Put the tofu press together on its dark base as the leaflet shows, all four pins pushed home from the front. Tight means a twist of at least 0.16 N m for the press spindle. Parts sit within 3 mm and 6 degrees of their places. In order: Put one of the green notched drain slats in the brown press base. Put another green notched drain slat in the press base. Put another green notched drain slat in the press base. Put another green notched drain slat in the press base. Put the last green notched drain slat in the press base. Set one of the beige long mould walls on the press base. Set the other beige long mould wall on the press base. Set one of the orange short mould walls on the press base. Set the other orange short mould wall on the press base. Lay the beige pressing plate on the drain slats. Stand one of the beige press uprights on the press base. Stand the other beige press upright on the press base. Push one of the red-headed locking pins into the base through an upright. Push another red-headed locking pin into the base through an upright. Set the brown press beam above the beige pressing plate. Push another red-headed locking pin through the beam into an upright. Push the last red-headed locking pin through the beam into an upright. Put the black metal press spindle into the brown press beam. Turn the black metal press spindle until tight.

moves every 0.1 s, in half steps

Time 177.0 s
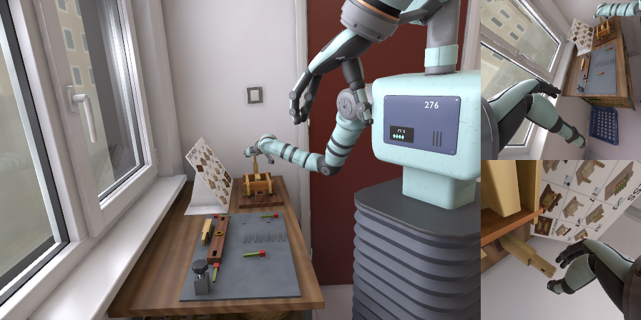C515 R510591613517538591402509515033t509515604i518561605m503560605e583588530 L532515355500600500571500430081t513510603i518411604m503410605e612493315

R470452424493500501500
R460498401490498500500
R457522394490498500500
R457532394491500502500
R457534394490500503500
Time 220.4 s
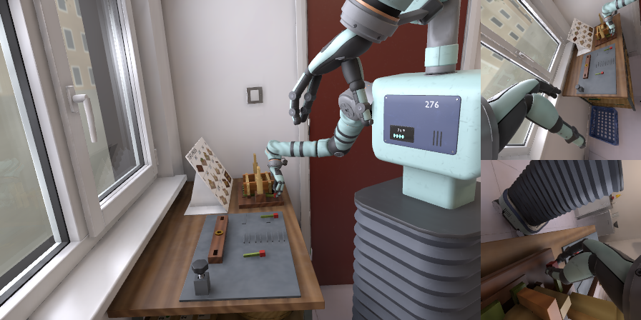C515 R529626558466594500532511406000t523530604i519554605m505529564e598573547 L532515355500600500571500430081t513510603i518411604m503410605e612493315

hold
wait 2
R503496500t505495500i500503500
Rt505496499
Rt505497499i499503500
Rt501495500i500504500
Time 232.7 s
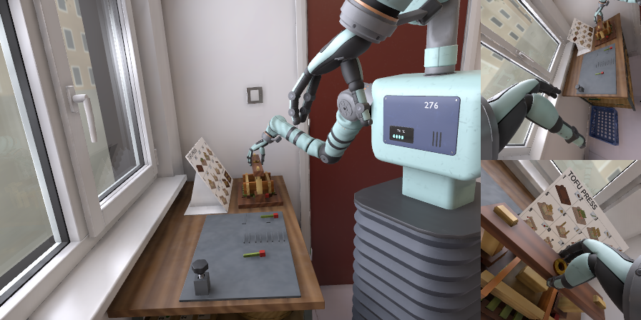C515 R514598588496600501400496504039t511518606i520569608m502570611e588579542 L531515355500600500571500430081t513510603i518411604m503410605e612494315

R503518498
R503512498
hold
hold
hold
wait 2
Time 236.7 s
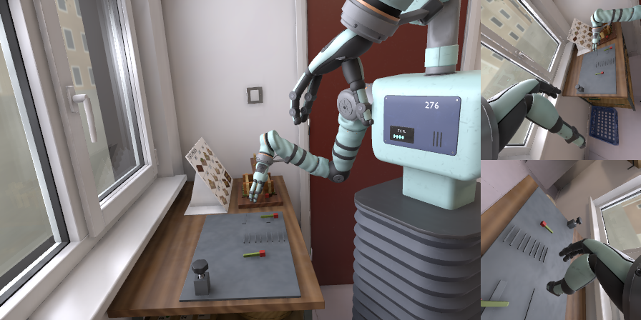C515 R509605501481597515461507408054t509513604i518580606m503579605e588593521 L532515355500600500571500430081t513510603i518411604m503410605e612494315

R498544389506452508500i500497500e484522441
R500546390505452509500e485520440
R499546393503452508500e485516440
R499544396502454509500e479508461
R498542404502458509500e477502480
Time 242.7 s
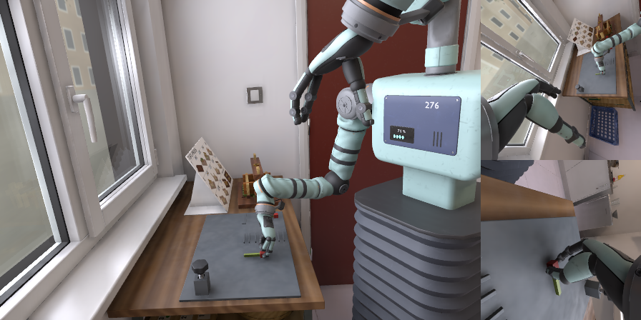C515 R507632456460592502524513404000t523531604i519555605m505528565e582598506 L532515355500600500571500430081t513510603i518411604m503410605e612493315

hold
hold
hold
hold
R500498500
hold
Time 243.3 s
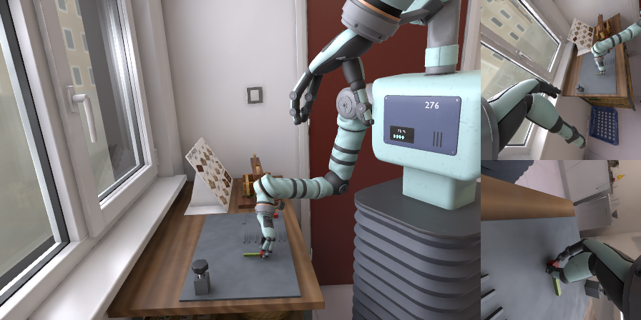C515 R507632456460592502524513404000t524532604i519555605m505529564e582598506 L532515355500600500571500430081t513510603i518411604m503410605e612493315

R502496499
hold
hold
R501498502
R501488502
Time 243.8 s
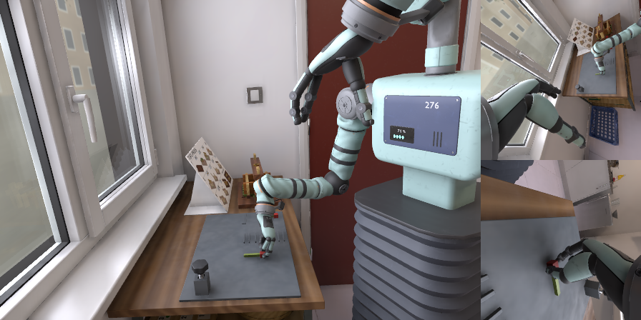C515 R507632456460592502524513404000t524532604i519556605m505529564e582598506 L532515355500600500571500430081t513510603i518411604m503410605e612493315

R502468503
R498446514
R492428535
R483424559498498501500e469478548
R474430587e472470561
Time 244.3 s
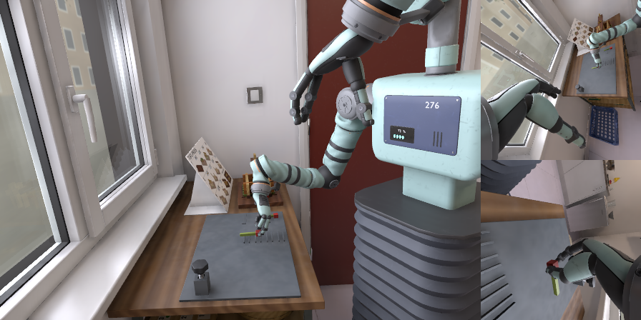C515 R504615466459591502525513404000t524532604i519556605m505529564e576595514 L532515355500600500571500430081t513510603i518411604m503410605e612493315

R471438605500498503500e474464570
R469446612500496503500e479460570
R470452613e483456565
R473452614500498503500e487454561
R484454615e498456558
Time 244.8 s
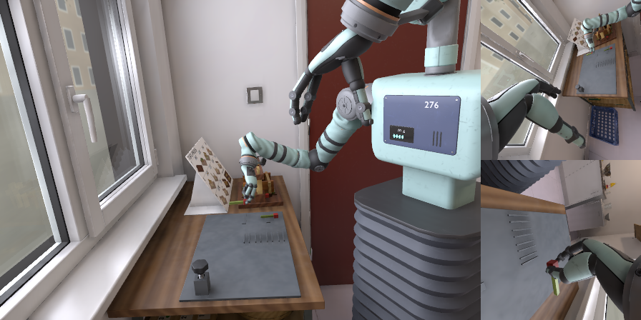C515 R496601497457590500527512404000t524532604i519556605m505529564e572583533 L532515355500600500571500430081t513510603i518411604m503410605e612493315

R498456617502498503500e509456557
R515462616502496503500e524460553
R534470613500498503500
R553478611500498503500
R571486602
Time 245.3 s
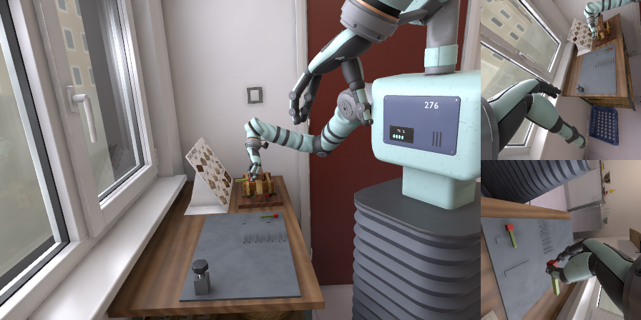C515 R504593529455589498529513405000t524532604i519556605m505529564e581572547 L532515355500600500571500430081t513510603i518411604m503410605e612493315

R585492591501498502500e580482523
R594500583501498502500e587488513
R601506578501498502500e589486509
R600506574e585484504
R586508567500498500500e568484502
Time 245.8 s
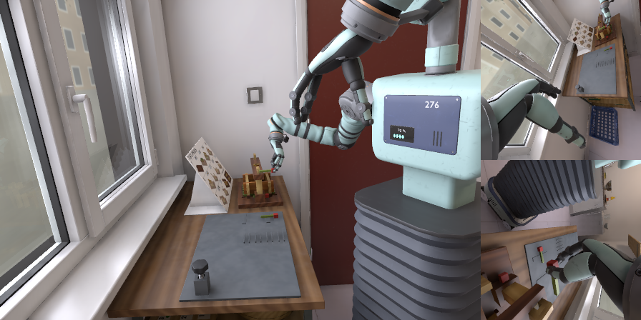C515 R530593551453588497531513406000t524532604i519556605m505529564e605568551 L532515355500600500571500430081t513510603i518411604m503410605e612493315

R566510555e546488500
R538514539502498499500
R510514523
R496512511
hold
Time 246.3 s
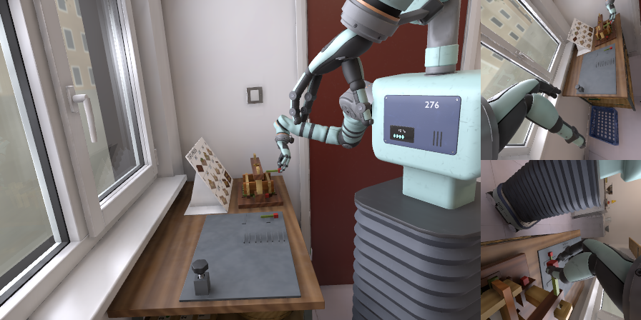C515 R535597559453588496532513406000t524532604i519556605m505529564e610567551 L532515355500600500571500430081t513510603i518411604m503410605e612493315

hold
hold
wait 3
R502496499
hold
hold
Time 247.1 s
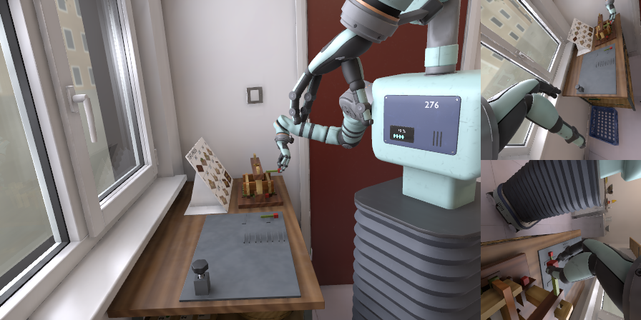C515 R535597559453588497532514406000t524532604i519556605m505529564e610567551 L532515355500600500571500430081t513510603i518411604m503410605e612493315

R502496499500500503500
R500496497
R498496497500500503500
R496496498498500504500
R496496498
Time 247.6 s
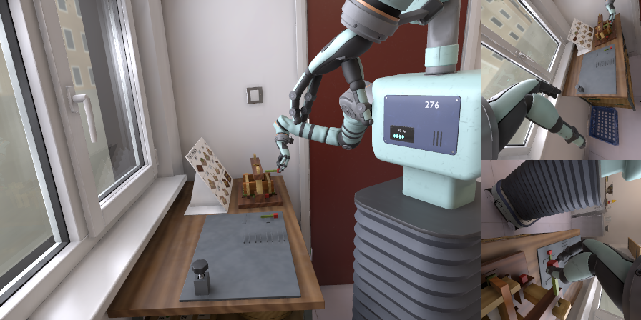C515 R534597559450587496532514406000t524532604i519556605m505529564e609568551 L532515355500600500571500430081t513510603i518411604m503410605e612493315

R493496498
R492496499
R492496499
R492496499
R492496499
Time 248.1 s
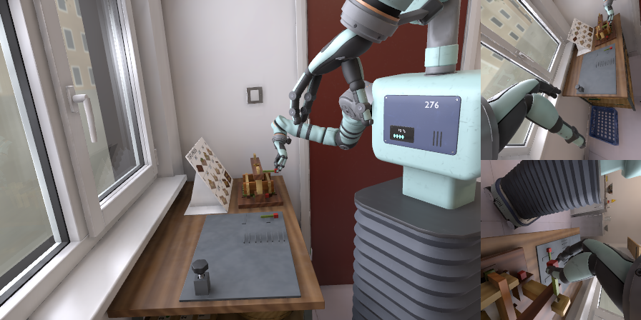C515 R531597559450587496532514406000t524532604i519556605m505529564e607568551 L532515355500600500571500430081t513510603i518411604m503410605e612493315

R492496499
R492496499
R492496499
R492496499
R492496499
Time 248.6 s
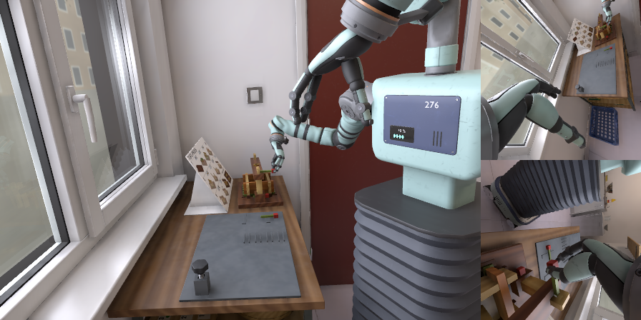C515 R528597559450587496532514406000t524532604i519556605m505529564e604568551 L532515355500600500571500430081t513510603i518411604m503410605e612493315

R492496499
R494496499
hold
hold
hold
R496496498
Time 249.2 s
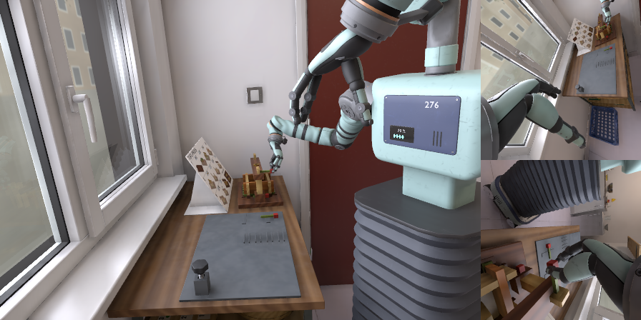C515 R527597559450587496532514406000t524532604i519556605m505529564e602568552 L532515355500600500571500430081t513510603i518411604m503410605e612493315

R486496498
R482496499
R479496499
R482496499
R486496498
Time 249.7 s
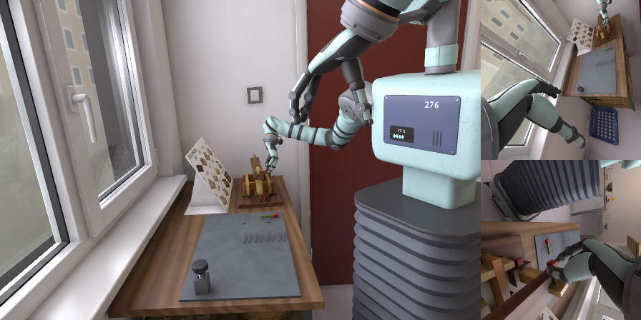C515 R521597559451587496532513406000t524532604i519556605m505529564e597567552 L531515355500600500571500430081t513510603i518411604m503410605e612493315

R492496499501500502500
R496496498
R499496498
hold
hold
Rt503495500i500504500
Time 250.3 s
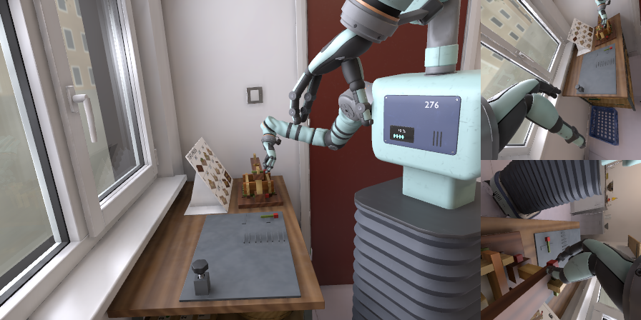C515 R520597559450587496532514406000t524532604i519556605m505529564e596567552 L532515355500600500571500430081t513510603i518411604m503410605e612493315

Rt505495500i500503500
Rt505495499i500503500
Rt501495500i500504500
Rt497496501i499502500
Rt495497501
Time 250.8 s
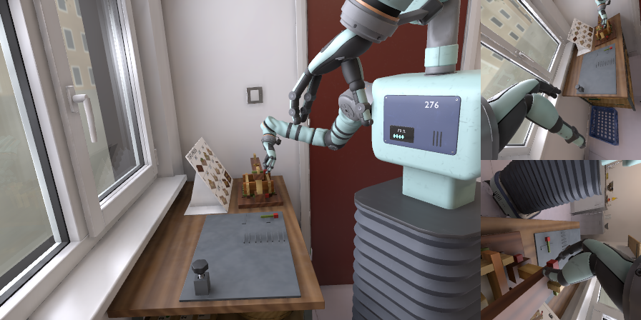C515 R520597559450587496532514406007t528525604i519561605m505529564e596567552 L532515355500600500571500430081t513510603i518411604m503410605e612493315

Rt495498501
hold
hold
R503476498
R503460495500504500500e503486510
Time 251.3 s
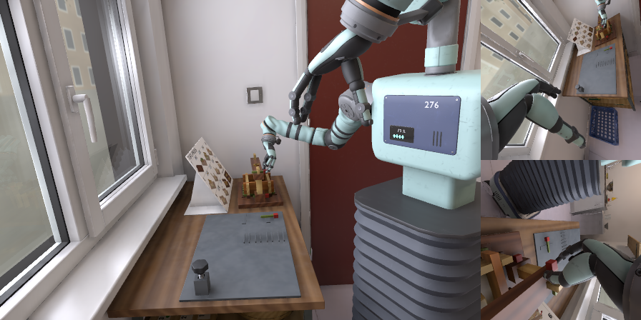C515 R520595558450587496531514406009t523523605i518560605m505529564e596566553 L531515355500600500571500430081t513510603i518411604m503410605e612493315

R508466484499524496500e516500500
R509478470500544490500e530514489
R510488464498554488500
R509496463497556490500
R510502464494556489500
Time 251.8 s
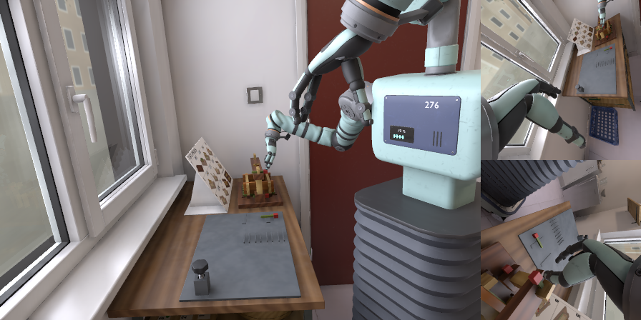C515 R521591551460590514493513401009t523523605i518560605m505529564e603570550 L532515355500600500571500430081t513510603i518411604m503410605e612493315

R508504465494556489500e527524476
R507508467493556491500e523526474
R508510468491556492500e521524475
R508514471491556492500e519524472
R506516472489556493500e516526469
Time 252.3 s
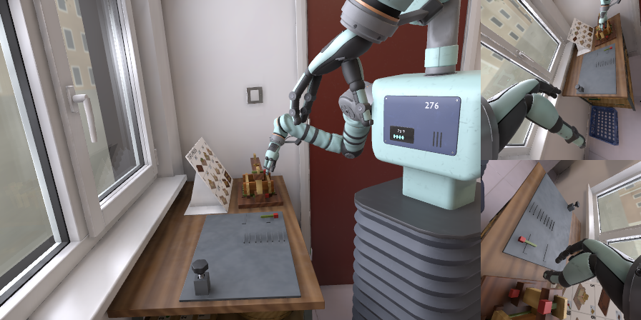C515 R523594543480595525443509418009t523523605i518560605m505529564e610576543 L532515355500600500571500430081t513510603i518411604m503410605e612494315

R507518474488556494500e514526466
R507520477488558494500e513528464
R505522478489556496500e510530458
R507524479488556497500e508534453
R505524481487558500500e506534447
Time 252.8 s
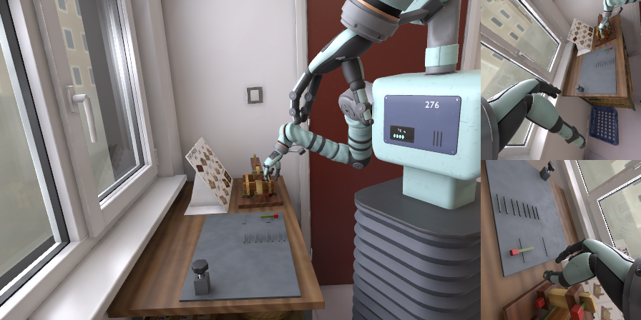C515 R525601536497598520409505459009t523523605i518560605m505529564e613584532 L532515355500600500571500430081t513510603i518411604m503410605e612493315

R506524482487556500500e505536442
R506524482487556500500e509524450
R508526484488556502500e519508472
R506526485490556503500e524498489
R507528487489558506500e522498493
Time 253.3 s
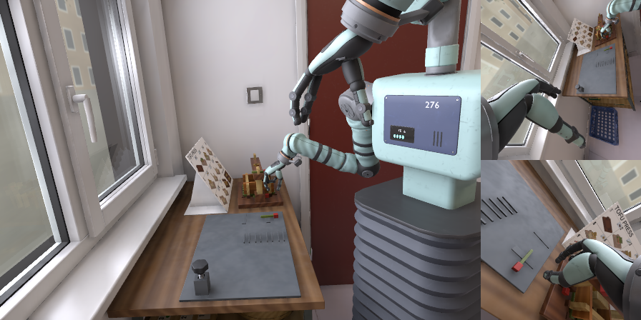C515 R527609531503600508401502513009t523523605i518560605m505529564e617589522 L532515355500600500571500430081t513510603i518411604m503410605e612493315

R507528487491558507500e520498489
R508528484491556507500e513500487
R508526484492556509500e509502485
R507528487492556509500e505506483
R507528487493556511500e499508480
